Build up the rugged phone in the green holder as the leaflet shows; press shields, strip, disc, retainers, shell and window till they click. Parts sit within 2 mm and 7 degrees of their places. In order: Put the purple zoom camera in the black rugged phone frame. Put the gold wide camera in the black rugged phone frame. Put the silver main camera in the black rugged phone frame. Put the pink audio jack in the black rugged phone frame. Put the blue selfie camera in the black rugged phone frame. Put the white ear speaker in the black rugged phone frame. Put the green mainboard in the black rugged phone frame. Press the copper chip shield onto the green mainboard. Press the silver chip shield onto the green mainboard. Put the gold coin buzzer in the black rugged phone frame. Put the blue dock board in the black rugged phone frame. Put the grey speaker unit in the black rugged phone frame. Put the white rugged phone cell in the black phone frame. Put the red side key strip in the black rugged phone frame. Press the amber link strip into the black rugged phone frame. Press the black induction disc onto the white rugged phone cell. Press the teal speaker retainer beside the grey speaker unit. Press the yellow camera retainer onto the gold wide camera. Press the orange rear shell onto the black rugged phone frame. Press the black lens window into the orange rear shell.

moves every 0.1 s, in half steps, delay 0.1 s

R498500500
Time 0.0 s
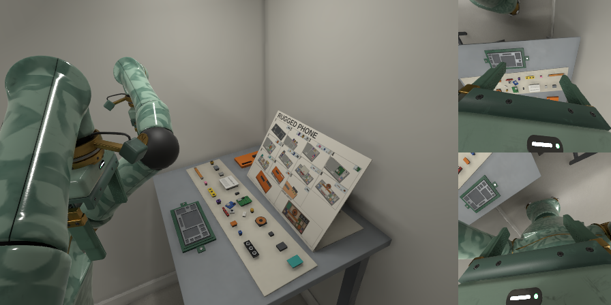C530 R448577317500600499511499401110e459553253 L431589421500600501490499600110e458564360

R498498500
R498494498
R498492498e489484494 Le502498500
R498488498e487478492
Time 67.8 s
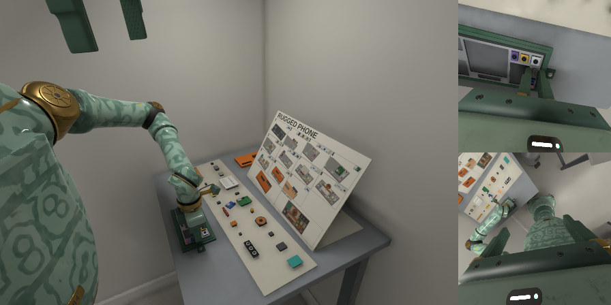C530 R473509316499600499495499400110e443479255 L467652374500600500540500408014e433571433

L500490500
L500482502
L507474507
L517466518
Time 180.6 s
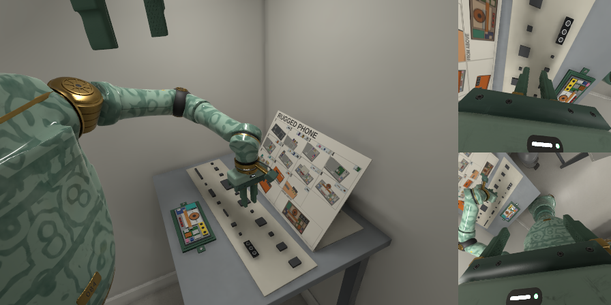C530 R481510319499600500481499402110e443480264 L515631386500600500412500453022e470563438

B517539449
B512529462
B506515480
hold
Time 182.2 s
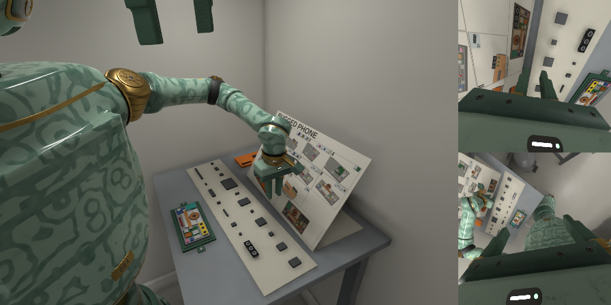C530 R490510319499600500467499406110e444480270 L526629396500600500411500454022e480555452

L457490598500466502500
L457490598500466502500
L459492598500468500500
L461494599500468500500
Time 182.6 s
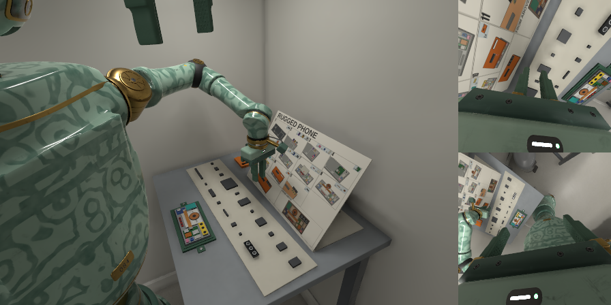C530 R490510320499600500467499406110e444480270 L517627418500600500426500432022e465540461

L463494601500466502500
L465494601500466502500
L469496600500466500500e449464508
L472498602500464500500e456474505
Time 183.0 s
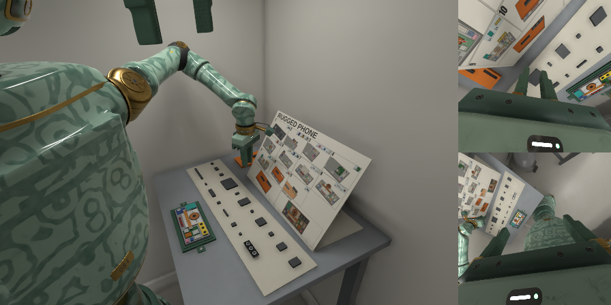C530 R490510319499600500467499406110e444480270 L509626441500600500446500416022e453528464

L480500600500464502500
L487502597502464502500
L500506591502462500500
L508512586500462500500
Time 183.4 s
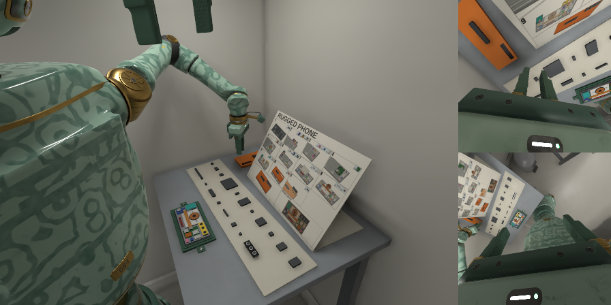C530 R490509320499600500467499406110e444480270 L505626463500600500472500404022e449526464

L520518576500464500500
L530522564502464500500
L539526555502462502500
L544528548502462500500
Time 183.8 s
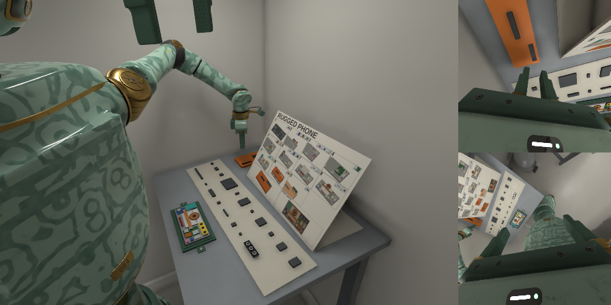C530 R489509320499600500467500406110e444480270 L510630479500600499501499400022e455533464

L543532544502464500500
L541534540502464500500
L531528529502468500500
L519522519502476500500
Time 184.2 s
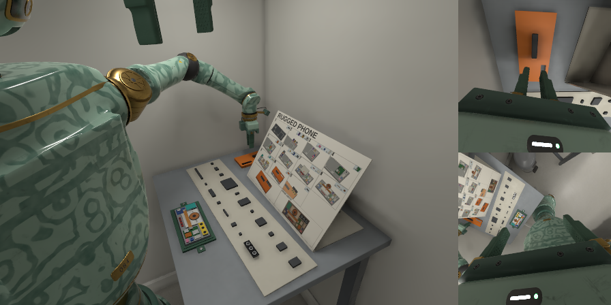C530 R490509320499600500467499406110e444480270 L519637489500600499529499404022e465544461

L510514511502484500500
L505508505502488500500
L502504502
L500502498500498500500
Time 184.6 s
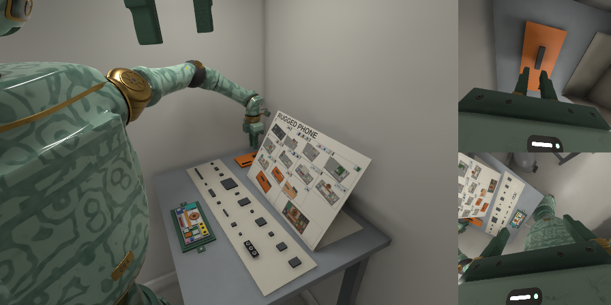C530 R489509320499600500467499406110e444480270 L521640491500600500540500408022e468547460

hold
hold
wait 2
L503516495
L505532493
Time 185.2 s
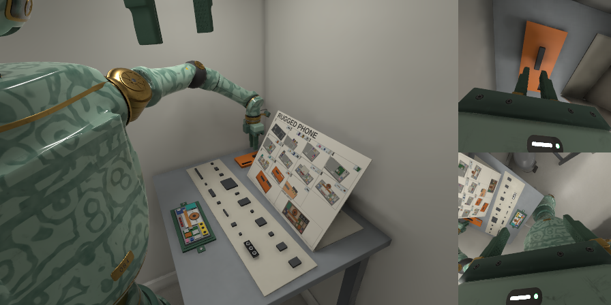C530 R490509320499600500467499406110e444480270 L521640491500600500540500409022e469548460

L505534493500502500500
L503530495
L499524496
L498518500
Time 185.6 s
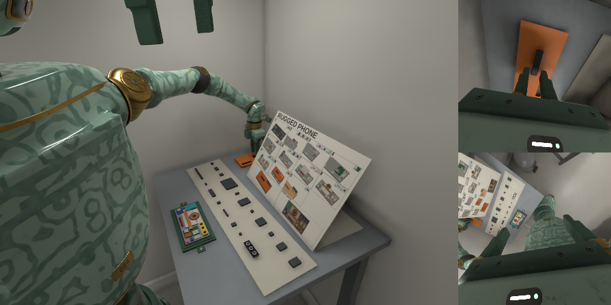C530 R490510320499600500467499406110e444480270 L522648489500600500540500408022e471553458

L498514500
L500510500
hold
hold
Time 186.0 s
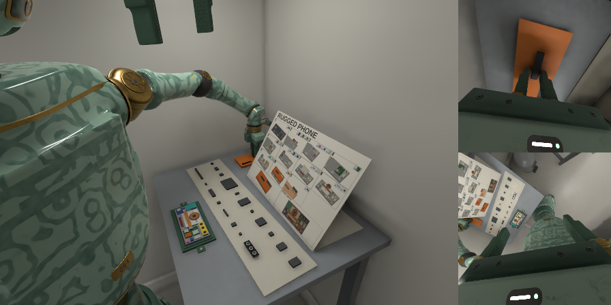C530 R490509320499600500467499406110e444480270 L522651489500600500539500408022e472555457

hold
hold
L500498500500500500493
hold
hold
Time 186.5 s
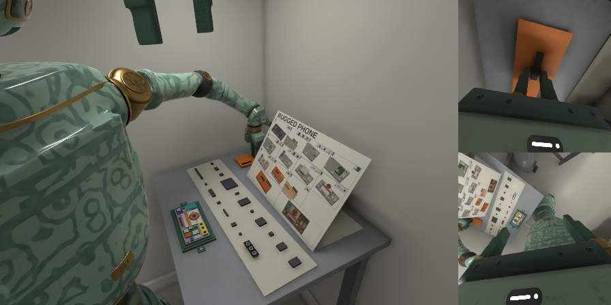C530 R490509320499600500467499406110e444480270 L522651489500600500539500408015e472555457

L498500500500500500494
hold
hold
L500498500
L500492500500500500495
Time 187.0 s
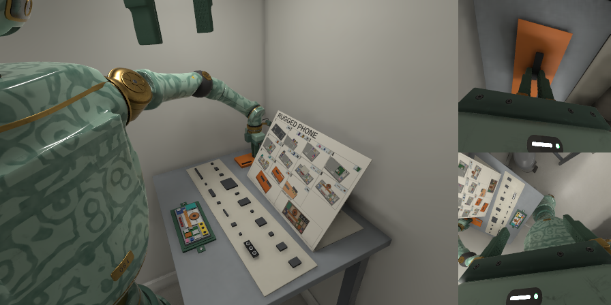C530 R490510319499600500467499406110e444480270 L522651489500600500539500408013e472555457

L498482498500500500504
L493468493500498500500
L486458488
L468450477500496500500
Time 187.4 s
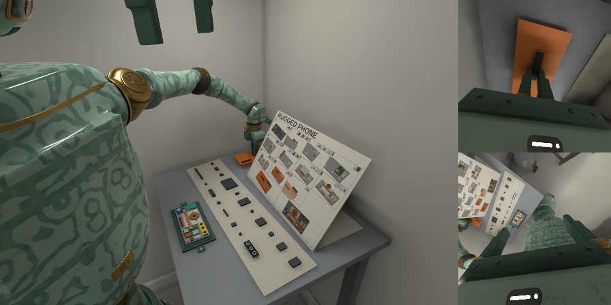C530 R490510320499600500467499406110e444480270 L521646489500600500540500408013e469548460

L452446465500492500500
L435450458498488500500e430428521
L419458452498488500500e428432516
L412468445498488500500e433436509
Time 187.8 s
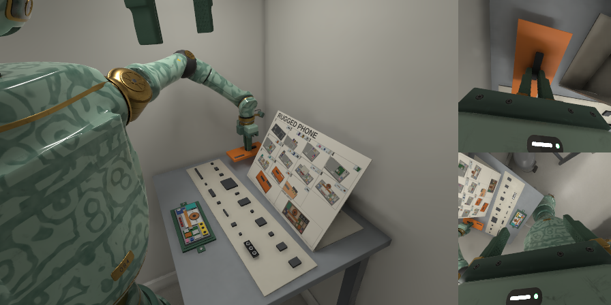C530 R490510320499600500467499406110e444480270 L510635481501600501546500411013e454532464

L412478441498488502500e441442501
L418490432498488502500e455454497
L429498422498488502500e469462495
L447500409498490500500e485474494
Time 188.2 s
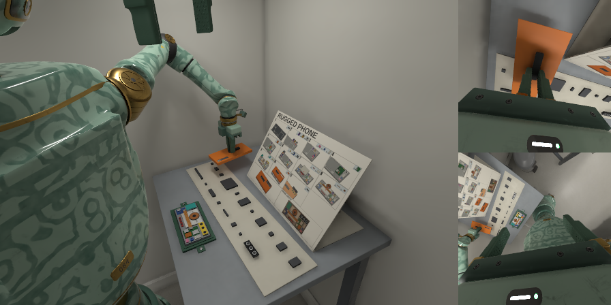C530 R489509320499600500467499406110e444480270 L492631467500600500554500416013e443521464

L466502400500490500500e499486496
L486500397500490500500e510506500
L499498395498490500500
L514496397498490500500
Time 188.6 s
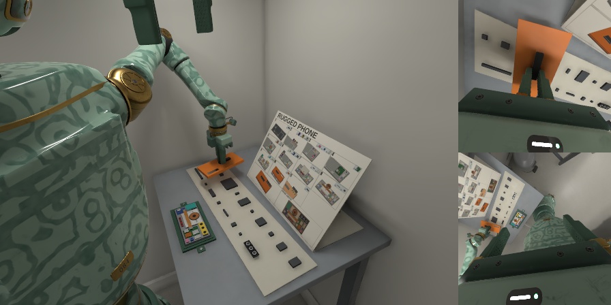C530 R489509319499600500467499406110e444479270 L486632445501600500560500420013e445521464

L522496397500490502500
L529492400500492500500
L533490402500492500500
L535488403500492500500
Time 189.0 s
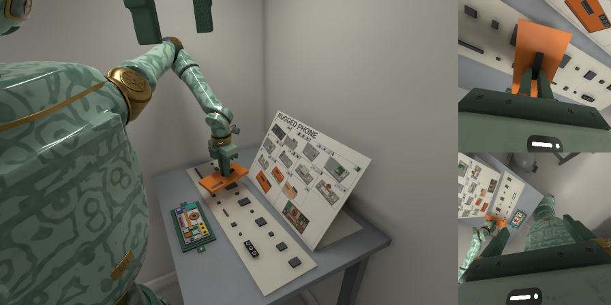C530 R490510320499600500467499406110e444480270 L491631422500600500566500424013e456532464

L540486405500492500500
L542486406500492500500
L544486406500492498500
L546484408500492498500
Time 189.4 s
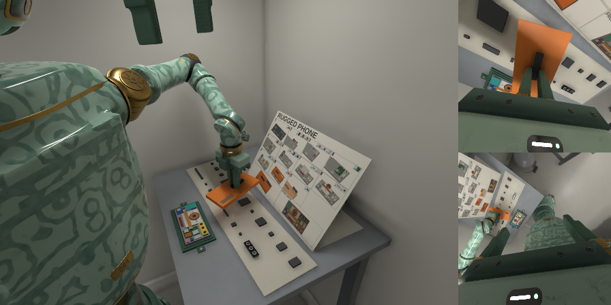C530 R490509320499600500467499406110e444480270 L500628401500600500570500429013e471547458

L546482410500492500500
L549484411500492500500
L549484411500492498500e572540432
L542484422500494498500
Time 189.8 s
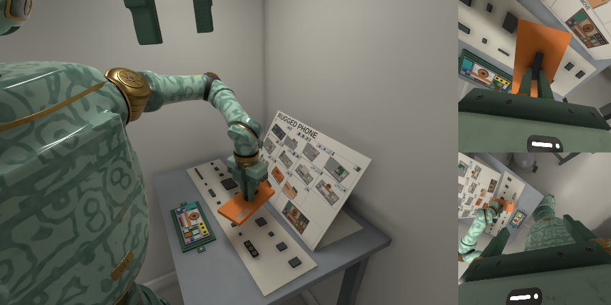C530 R490509320499600500467499406110e444480270 L511624380500600500575500434013e487560445

L535488440500496500500
L524494458500494500500
L516498471
L508498485
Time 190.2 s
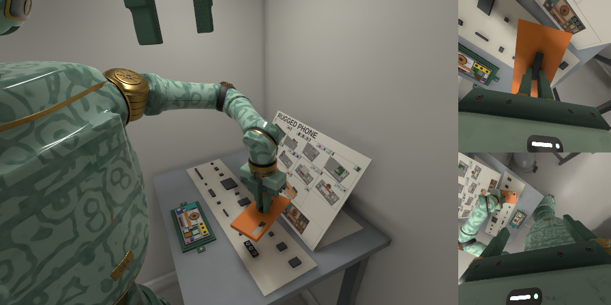C530 R490510319499600500467499406110e444480270 L518622368500600500578501437013e495563435

hold
hold
hold
hold
L498500500500498500500
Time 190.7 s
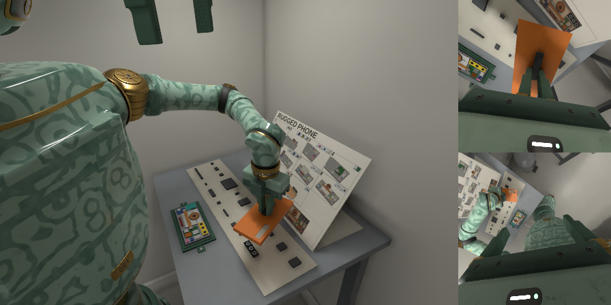C530 R490509320499600500467499406110e444480270 L519622367500600500578500437013e495563435

hold
hold
B500499501
B498494510
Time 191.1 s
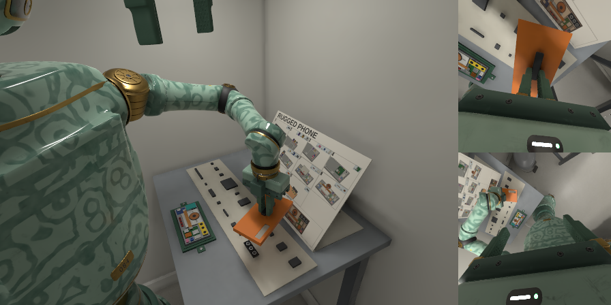C530 R490510319499600500467499406110e444480269 L519622367500600500578500438013e495563435

L498498500 B496485525
B493475541
B491466554
B491461562
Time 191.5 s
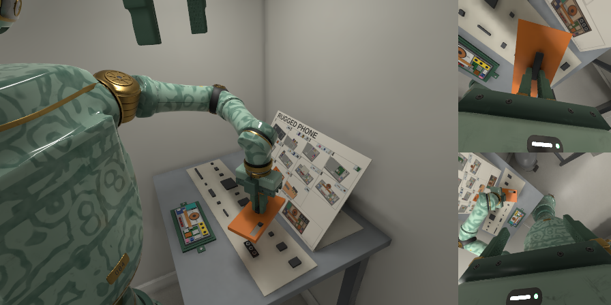C530 R486510321499600499476499403110e446480266 L510622371500600500584500445013e477563436

B491460564
B491461561
B492467553
B494475540
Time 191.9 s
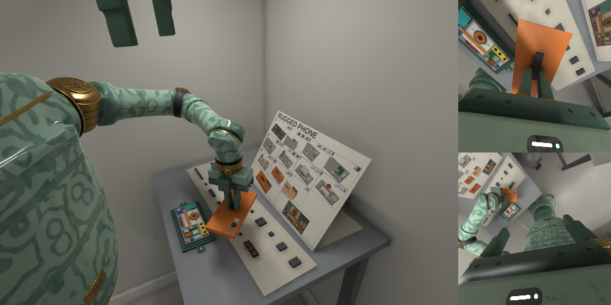C530 R478509321499600499495499400110e449480260 L493622375500600500593500462013e449563433

B496485524
hold
hold
hold
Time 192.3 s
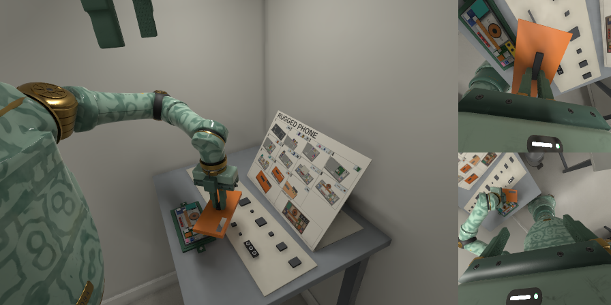C530 R476509321499600500501500400110e450480259 L487622376500600500595500468013e442563432

hold
hold
L485506510
L473514522500498500500
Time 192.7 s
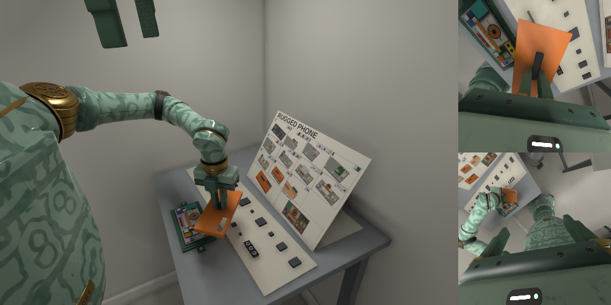C530 R476509321499600500501500400110e450480259 L487622376500600500595500468013e441563433

L468520529500490500500
L466526528500480500500
L464530528500472500500
L464530530500468500500
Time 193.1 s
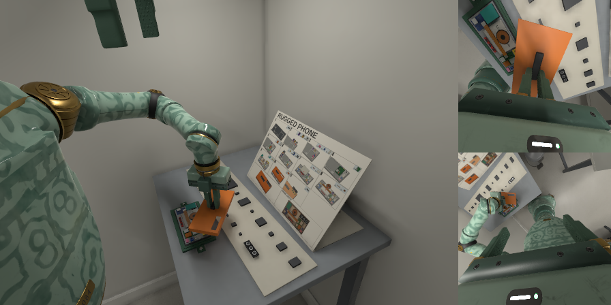C530 R476509321499600499501499400110e450480259 L480628382500600500598500478013e433563437

L466528528500466500500
L469526523500466500500
L473524521500466502500
L477524518500466502500
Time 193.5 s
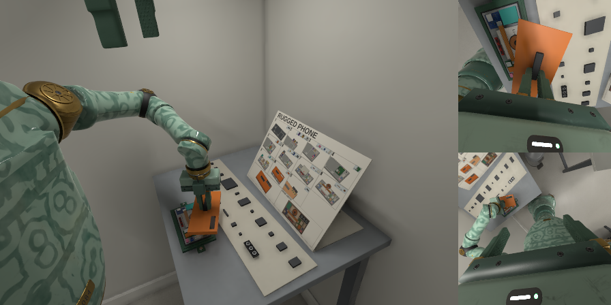C530 R476509321499600499501499400110e450480259 L473634388500600500600500504013e425562440

L477528518500466500500
L477530518500468498500
L478526516500472500500
L483522511500476500500
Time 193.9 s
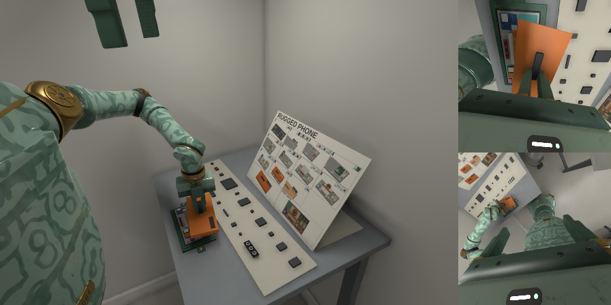C530 R476509321499600499501499400110e450480259 L468641392500600500596500529013e420562442

L491516507500482500500
L495510505500490500500
L496504501500496500500
L498500498500498500500
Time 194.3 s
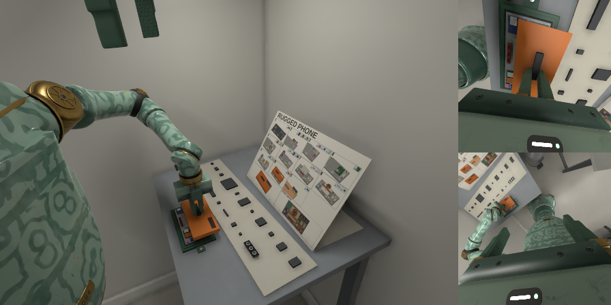C530 R476510321499600499501499400110e450480259 L466644394500600500592500540013e419562442

hold
L500498500
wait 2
L484498499
L467500495498500498500
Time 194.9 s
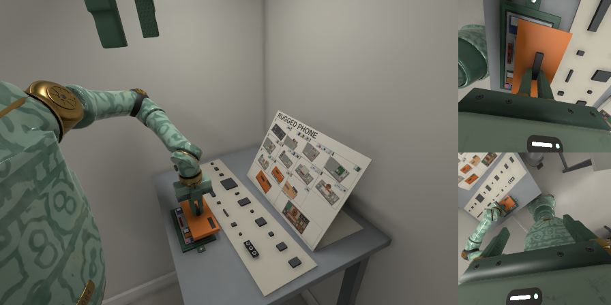C530 R476510321499600499501499400110e450480259 L465644394500600500592500540013e419561442

L465504495
L471508498498502498500
L484512499
L494516499498500500500
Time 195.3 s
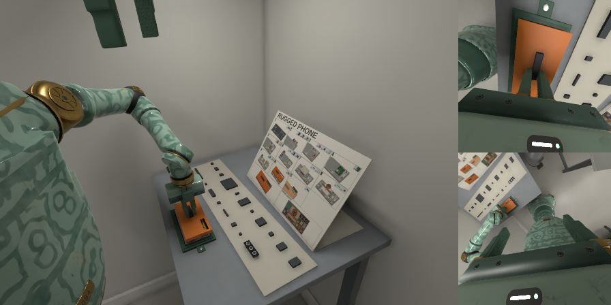C530 R476509321499600499501499400110e450480259 L459646393501600499592499539013e415560443

L500516498
L500512498
L500506500
hold
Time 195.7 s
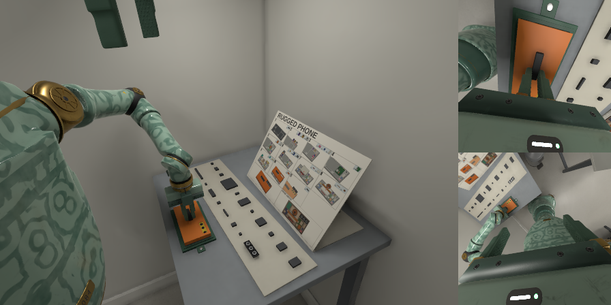C530 R476509321499600499501499400110e450480259 L459648393501600498592500539013e416561443

hold
L500510500
L500516500
L498522500
L498526500
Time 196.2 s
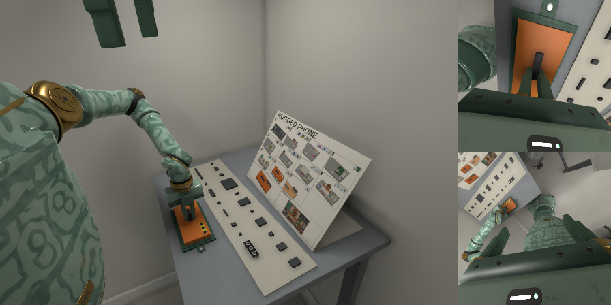C530 R476509321500600500501500400110e450479259 L459649393501600498592499539013e416561443

L500526500
hold
hold
L500508500500500500510
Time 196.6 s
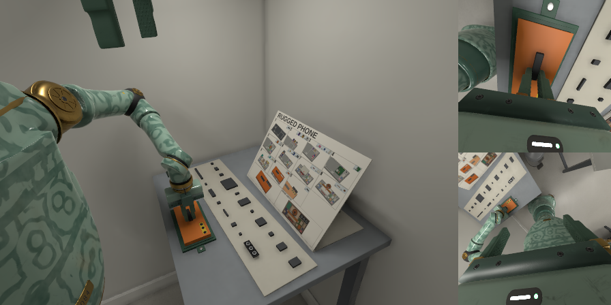C530 R476509321499600500501500400110e450480259 L458649393501600498592499540013e416562443

L498494500500500500506
L502484502
L504476499
L515476492
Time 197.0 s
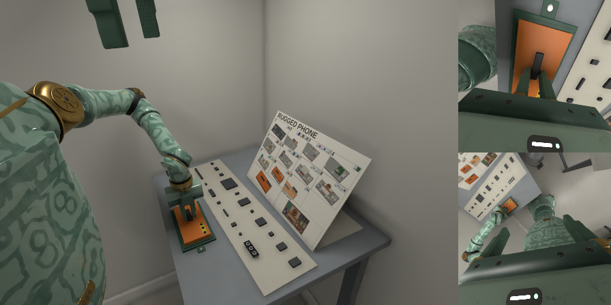C530 R476510321499600499501499400110e450480259 L459647393501600498592500540019e415560443

L532480483
L552484473
L565486465500498502500e555534475
L578490457
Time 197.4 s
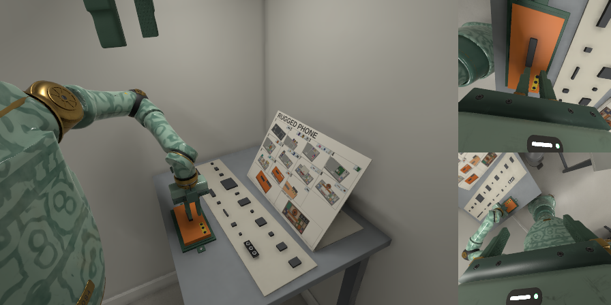C530 R476509321499600499501499400110e450479259 L467643389501600498592500540019e423565440

L585494450502498500500
L585498446502496500500
L584498444
L586496444502498498500
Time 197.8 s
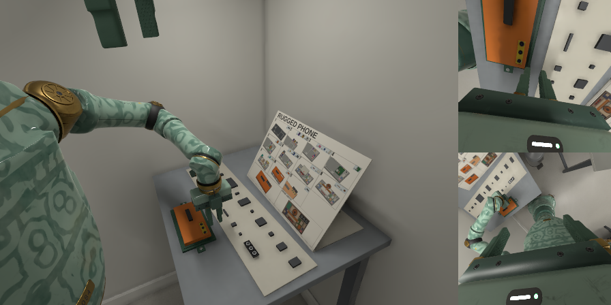C530 R476509321499600499501499400110e450479259 L486642377500600499591501542019e440574428

L582494444502498498500
L569494453502498500500
L557496461
L540500473500498498500
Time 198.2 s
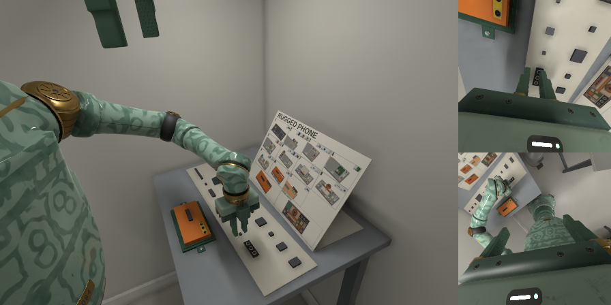C530 R476509321499600499501499400110e450479259 L503641366499600500590500543019e453577416

L525502482500498498500
L513502492
hold
hold
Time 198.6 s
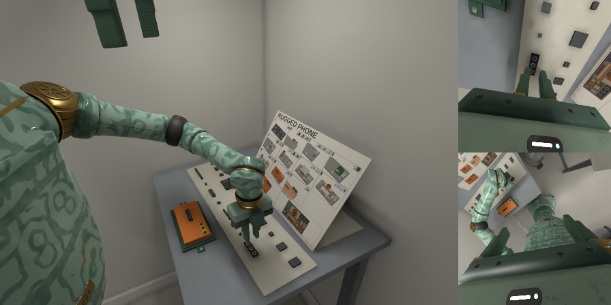C530 R476509321499600499501499400110e450479259 L508641363500600500590500544019e456577412

hold
L495516497500500500510
L493532493
L493534495500498500500
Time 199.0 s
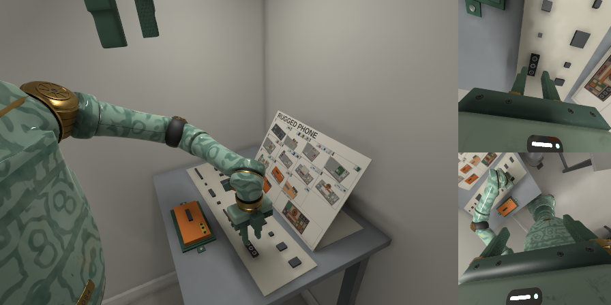C530 R476510321499600499501499400110e450479259 L507645362500600500590500544029e455579411

L496528499
L498526498
L500520498
L500512500
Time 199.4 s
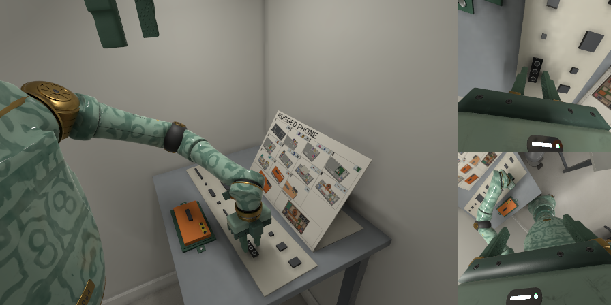C530 R476509321499600499501499400110e450479259 L507651362500600500589500545029e454582410

L498508500
hold
hold
hold
L500498500500500500493
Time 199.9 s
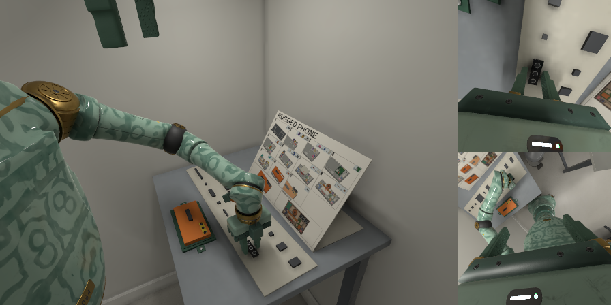C530 R476509321499600499501499400110e450479259 L506652362500600500589500545029e454583410

hold
L500500500500500500493
hold
L500500500500500500493
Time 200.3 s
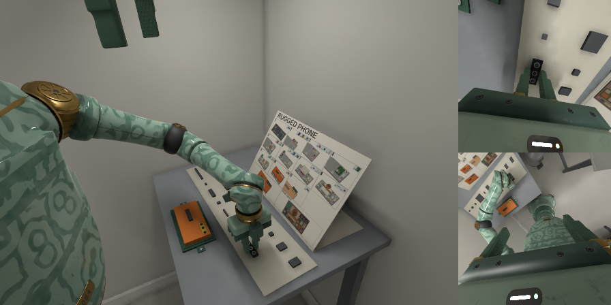C530 R476509321499600499501499400110e450479259 L507652362500600500589500545019e454583410

hold
L500496500
L498488500
L494478501
L486466504
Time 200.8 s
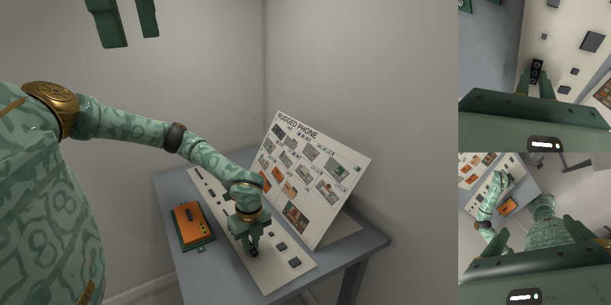C530 R476510321499600499501499400110e450479259 L506649362500600500589500545019e454582411

L472460513500502500500
L455460525
L437466536500504500500
L422480547500504502500
